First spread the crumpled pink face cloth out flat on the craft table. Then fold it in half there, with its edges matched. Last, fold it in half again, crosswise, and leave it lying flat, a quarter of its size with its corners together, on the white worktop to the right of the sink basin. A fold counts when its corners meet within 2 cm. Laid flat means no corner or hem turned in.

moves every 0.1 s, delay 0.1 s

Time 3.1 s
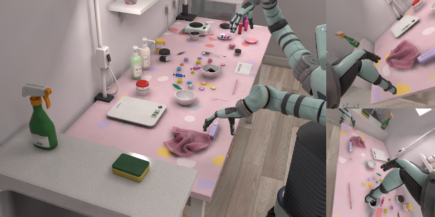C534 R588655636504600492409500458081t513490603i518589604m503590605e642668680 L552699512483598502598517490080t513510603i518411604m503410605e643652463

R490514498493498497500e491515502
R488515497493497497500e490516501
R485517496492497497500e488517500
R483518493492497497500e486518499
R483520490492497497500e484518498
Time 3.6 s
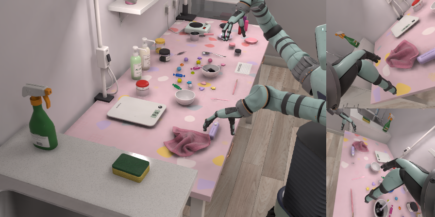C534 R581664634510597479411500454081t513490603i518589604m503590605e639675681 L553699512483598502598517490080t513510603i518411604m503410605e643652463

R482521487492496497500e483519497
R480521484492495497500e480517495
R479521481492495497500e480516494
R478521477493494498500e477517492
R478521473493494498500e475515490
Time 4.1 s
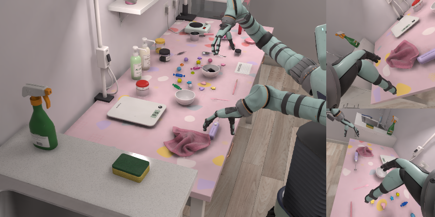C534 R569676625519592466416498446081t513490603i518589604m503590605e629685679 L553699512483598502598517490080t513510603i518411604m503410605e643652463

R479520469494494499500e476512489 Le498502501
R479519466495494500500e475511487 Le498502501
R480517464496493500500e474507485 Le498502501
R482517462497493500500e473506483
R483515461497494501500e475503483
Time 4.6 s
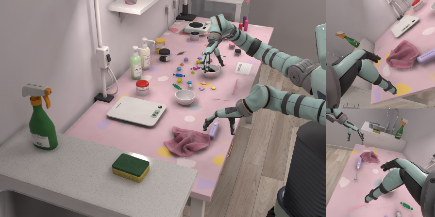C534 R556689604528588460424494435081t513490603i518589604m503590605e613692670 L553699512483598502598517490080t513510603i518411604m503410605e643652463

R483513461498494503500e477499483
R486511461500494504500e477497482
R487510463500495504500e477496481
R487509465501496505500e480493482
R489507468502496506500e483491483
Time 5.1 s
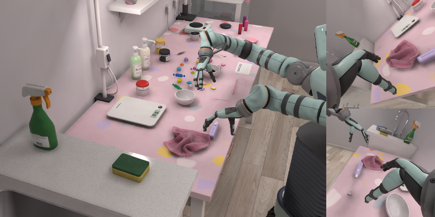C534 R547696583527589464433491427081t513490603i518589604m503590605e601688660 L552699512483598502598517490080t513510603i518411604m503410605e643652463

R490506471502496506500e484489483
R490505474503497507500e486487484
R490504478504498508500e488486485
R490502482504499508500e490485486
R490501486504499508500e491486487
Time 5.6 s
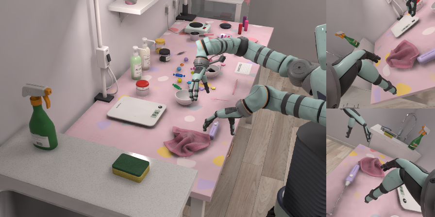C534 R541699570518594471438488422081t513490603i518589604m503590605e596682654 L552699512483598502598517490080t513510603i518411604m503410605e643652463

R490500490504499508500e493487489
R490500493504500508500e494486490
R491498495504500507500e496486492
R492498498504500507500e497487492 Le498502502
R492497500504500507500e499489493
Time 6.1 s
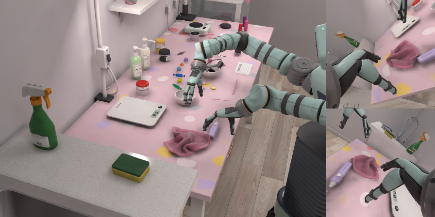C534 R534700566504598479441485420081t513490603i518589604m503590605e594671649 L553699512483598502598517490080t513510603i518411604m503410605e643652463

R491497501503501507500e499491494
R492496502503501506500e500490495
R494496503503501505500e500490495
R496495503502501504500e499494496
R497496503502500504500e499495496
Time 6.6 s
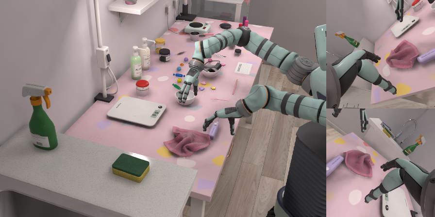C534 R529699568493599484442483421081t513490603i518589604m503590605e595666647 L553699512483598502598517490080t513510603i518411604m503410605e643652463

R498497502502500503500e499495496
R499498501
R500498500500500501500
hold
hold
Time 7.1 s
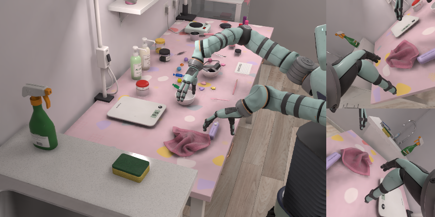C534 R527699569490598486442482420081t513490603i518589604m503590605e595665647 L553699512483598502598517490080t513510603i518411604m503410605e643652463

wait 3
R503497499
hold
R502497500
hold
hold
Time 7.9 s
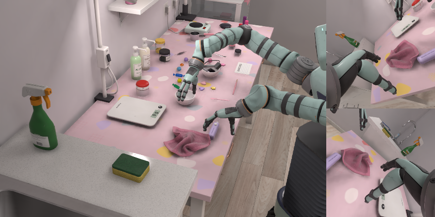C534 R528698569490598486442482420081t513490603i518589604m503590605e595664648 L553699512483598502598517490080t513510603i518411604m503410605e643652463

R501499499 L502499500
R501505498e492519498 L501506500500501499500e490525492
R500514498501500499500e486542499 L500515499e484553485
R499518499e485551499 L498518498e482561484
R500508500e488544499 L500508498e486551489
R504494501499500502500e492529498 L504496500500499502500e491533495
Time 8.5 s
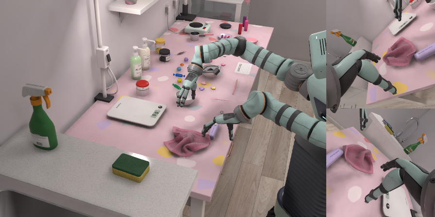C534 R527706568492599487442485420081t513490603i518589604m503590605e591679648 L552706512484599502598516489080t513510603i518411604m503410605e638669458

Re496512498 L506491501e495516500
R504494501 Le497506502
hold
L499501499
R500500498500499500500t500503501i500497501m500497500 L499501500t500497501i500503501m500503500
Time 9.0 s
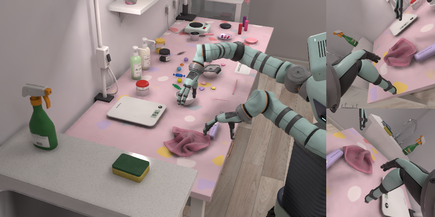C534 R528704569490598486442483420081t513490603i518589604m503590605e590685648 L553704512482598502598518490080t513510603i518411604m503410605e636677456

R499500494501494500500t500509501i500491501m500491500 L500501505500496499500t500492501i500509501m500509500
R497503491501490500500t500512501i500489501m500488500 L500502510500493498500t500488501i500511501m500512500
R496505490501488500500t500512500i500488500m500488500 L498503511500492498500t500488500i500512500m500512500
R496505489501488500500t500511500i500490500m500488500 L497504511500491498500t500489500i500510500m500512500
R496505488501488500500t500511500i500489500m500488500 L498504511500491499500t500489500i500511500m500512500
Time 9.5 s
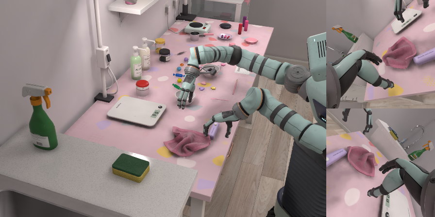C534 R525707564493599486457484411056t513505605i518573606m503574605e585689642 L551707517486599500599514502056t513496605i518427606m504426605e632676463

R496505489502488500500t500513500i500489500m500488500 L499503511500491499500t500487500i500511500m500512500
R496504489502488500500t500501500i500499500m500499500 L498503511500491498500t500499500i500501500m500501500
R497504489501488500500t500505499i500498499m500499499 L498503511501491498500t500495499i500502499m500501499
R496505489501488500500t500501500i500496500m500497500 L498504511501492499500t500499500i500504500m500503500
R496505489501488500500t500504500i500495500m500495500 L498504511500492499500t500496500i500505500
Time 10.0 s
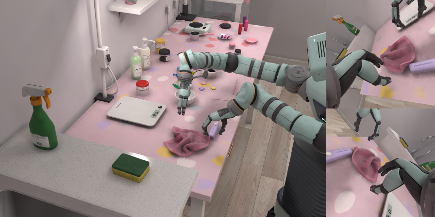C534 R522710558497599487480487403038t513514604i518564605m503565605e580693631 L549709523489599499598511519038t513486604i518436605m504435605e628674473

R496505489502488500500t500504500i500496500m500495500 L498504510500491498500t500496500i500504500m500504500
R496504489502489500500m500499500 L498503511500491498500m500501500
R496505489501489500500t500508499i500495499m500498500 L498503511500492499500t500492499i500505499m500502499
R497505490501489500500t500501500i500499500m500499500 L499504510500492499500t500499500i500501500m500501500
R498507491501490500500t500499500i500501500 L499506508500493499500t500496500i500503500m500502500
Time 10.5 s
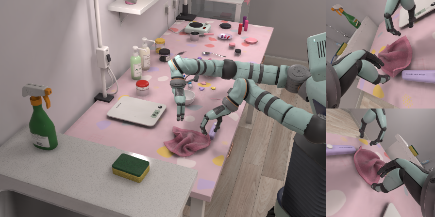C534 R520714553500599489500489401027t513521604i518559605m504561605e576694620 L547712528493600497594508534027t513480604i518441605m504439605e626674482

R499510492501493500500 L499507507500495499500t500503500i500498500m500500501
R500513494501496500500 L499509505500497500500i500498500
R501515496 L499512503
R501516497 L499514500
R501516498 L499513499
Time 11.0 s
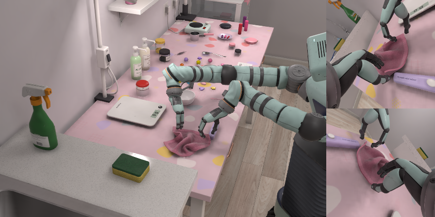C534 R519722550502600490510490401030t513518604i518561605m504560605e575696612 L546718531494600497591507540030t513482604i518440605m504439606e624676489

R502515499 L500511499
R502512500 L500513499
R500508500 L498513498t500500501
R499507499
Rt503498501 Lt500502502
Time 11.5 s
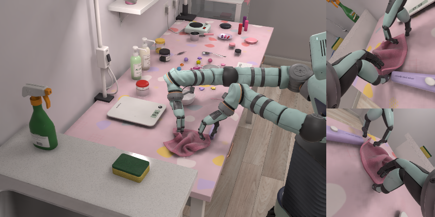C534 R519726550501600490510490401029t510519604i518561605m504560605e575700611 L546720531494600498592506540028t513480603i518439605m504439606e623679489

hold
Rt504498501 L498513499t500503502
Lt502504502
Rt504498501 L498509501499500501500t505509503
R501507500499499500500 Lt501502500
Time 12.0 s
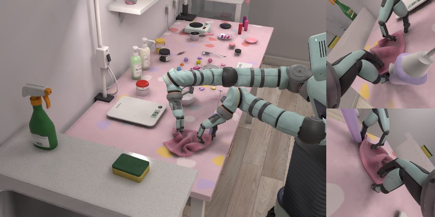C534 R519726549501600491509491401030t514518604i518561605m504560605e575700611 L545725531495600497592506540030t512482605i518439605m504439606e623681489

Rt501498502 L502495500t500499499
R502507500499500500500
hold
hold
Rt502496501
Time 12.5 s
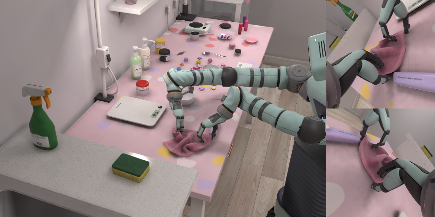C534 R519726549501600491510491401029t513519605i518561605m504560605e575699611 L545724531494600497591507540030t513482604i518439605m504439606e623680489

Rt501499501m500499500 Lt500499500m500502499
R501506499t500505500i500496500m500495500 Lt500496500i500504500m500506499
R501505499 Lm500505500
R501504499t500506499i500496500m500495500 Lt500496500i500504500m500504500
Rt500506499i500496500m500495500 Lt500496500i500504500m500504500
Ri500496500m500495500 Lt500496500i500504500m500505500
Ri500496500m500495500 Lt500496500i500504500m500505500
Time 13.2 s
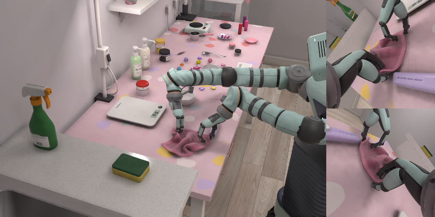C534 R519726550501600491510491401019t513523604i518555605m504553605e575700612 L545724531494600497591507540018t513476604i518445605m504446605e623680489

Rt500504500i500496500m500495500 Lt499496500i500504500m500505500
Ri500496500m500495500 Lt499496500i500504500m500505500
Rt500504500i500495500m500495500 Lt500496500i500504500m500505500
Rt500504500i500495500m500495500 Lt500496500i500505500m500505500
Rt500504500i500495500m500495500 Lt500496500i500505500m500505500
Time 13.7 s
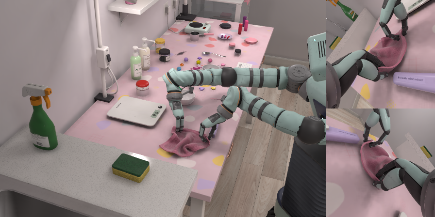C534 R519726549501600491510490401008t513527604i518549605m504546605e575700612 L545724531494600497591507540005t513471604i518451605m504454605e623680489

Rt500505500i500495500m500495500 Lt500496500i500505500m500505500
Rt500505500i500495500m500495500 Lt500495500i500505500m500506500
Rt500506500i500494499m500498500 Lt500493499i500506499m500506499
Ri500493498m500500499 Lt500496499i500507498
Rt500507498i500496499m500496499 Lt501491498i500504499
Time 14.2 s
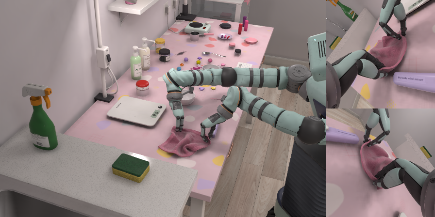C534 R519726549501600490510490401002t513528606i518544606m503543606e575700612 L545724531494600497591507540000t512470606i518457606m503458607e623680489

Rt500512496i499493497m500494498 Lt501487496i499506498m501506497
Rt501515495i498490496m501492497 Lt501482494i499509496m501507496
Rt501516495
hold
Li498508497
hold
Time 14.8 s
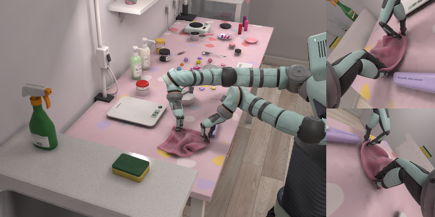C534 R519726549501600490510490401001t513529606i517543606m504541606e575700612 L545724531494600497591507540000t513469606i519458605m504458607e623680489

R500494498499504500500 L499491495500501502500
R499480495496510501500 L496477489499504505500m500508496
R500463492493515503500 L495464485498506507500
R502453491491518504500e503486516 L495457482498507509500e507485484
R501452490490520504500 L494456479498507510500
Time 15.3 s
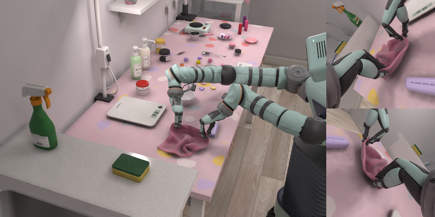C534 R518715546496599483493483402001t512529606i517543606m504542606e576696619 L542713526486599496593515534000t513470606i519458605m502460606e626674482

R499454489490520504500 L492458477498507510500
R498459487490520503500 L489463474498508510500
R498461484490520503500 L488465471498508511500
R498465484491520504500 L488468471498507510500
R499468485491519504500 L489471472498507509500
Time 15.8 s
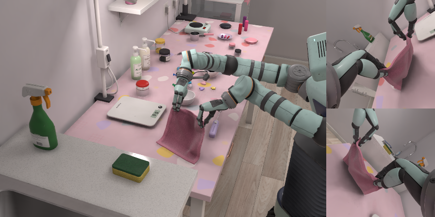C534 R516694540482594471462466414001t512529605i517543606m504542607e577689622 L536693514468595495592533520000t513469606i519458605m502460606e630670473

R499473487492516503500 L490476475498507509500
R499477488494514502500 L491479477498506508500
R499480489494513502500 L493482480499504506500
R500482491495511503500 L495484484499503505500
R501487494497507502500 L497489489499503504500e500500498
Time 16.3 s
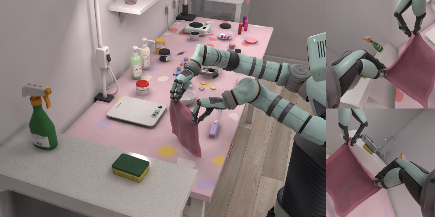C534 R514679532468588466440453435001t511529605i517543606m504542607e577683620 L530680500454589496588546508000t513469606i519458605m502460606e633670466

L500495496
L501498499500500501500
hold
hold
hold
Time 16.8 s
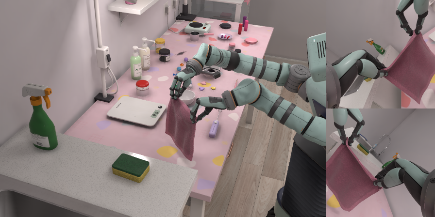C534 R514677531464587466437450440001t511529605i517543606m504542607e577682618 L528677498451587496587550505000t513469606i519458605m502460606e633669465

hold
L503499500
L504498500
L503498499
hold
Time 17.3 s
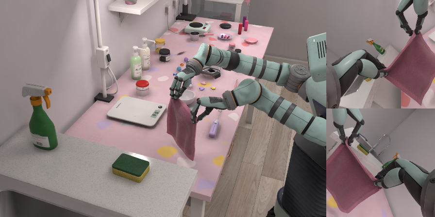C534 R514677531464587466437450440001t511529605i517543606m504542607e577682618 L529677498451587496587550506000t513469606i519458605m502460606e634669464

hold
hold
hold
hold
hold
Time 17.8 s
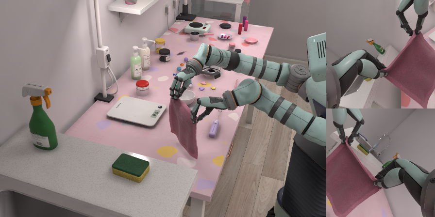C534 R514677531464587466437450440001t511529605i517543606m504542607e577682618 L529677497451587496587550506000t513469606i519458605m502460606e634669464

hold
hold
hold
hold
hold
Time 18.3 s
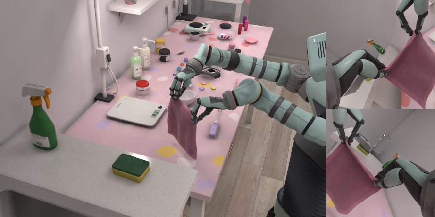C534 R514677531464587466437450440001t511529605i517543606m504542607e577682618 L529677497451587496587550506000t513469606i519458605m502460606e634669464

hold
hold
hold
hold
hold
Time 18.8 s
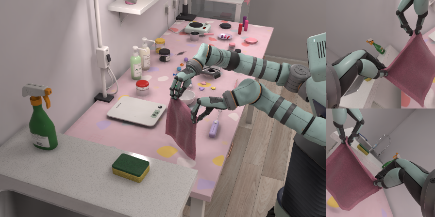C534 R514677531464587466437450440001t511529605i517543606m504542607e577682618 L529677497451587496587550506000t513469606i519458605m502460606e634669464

hold
hold
hold
hold
hold
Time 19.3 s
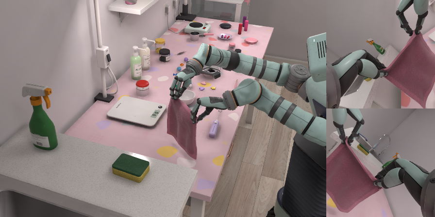C534 R514677531464587466437450440001t511529605i517543606m504542607e577682618 L529677497451587496587550506000t513469606i519458605m502460606e634669464

hold
hold
hold
hold
hold
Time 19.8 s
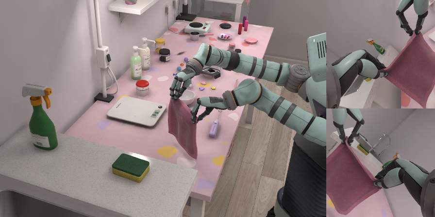C534 R514677531464587466437450440001t511529605i517543606m504542607e577682618 L529677497451587496587550506000t513469606i519458605m502460606e634669464

hold
hold
hold
hold
hold
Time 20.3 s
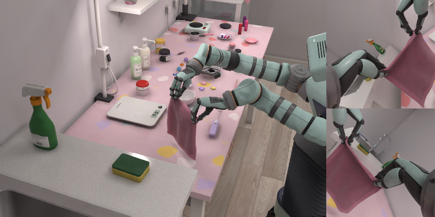C534 R514677531464587466437450440001t511529605i517543606m504542607e577682618 L529677497451587496587550506000t513469606i519458605m502460606e634669464

hold
hold
hold
hold
hold
